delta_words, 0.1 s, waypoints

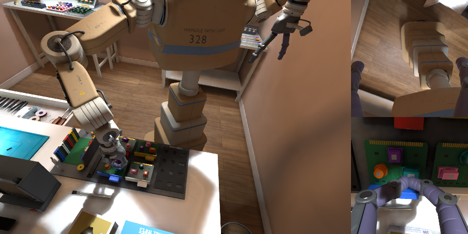R -168 627 303, 0 100 0, 99 0 -14, 0, tips 0 -7 144, 0 3 144. L 380 251 586, 0 100 1, -93 0 -38, 126, tips 0 75 146, 0 -74 147. Base. Camera 689, 8 72 69, 99 -11 0

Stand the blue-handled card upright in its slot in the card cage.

R left 1 up 7 away 2 tipaway 0t500522486i500468477 L right 1 away 2 tipaway 0 B500500500
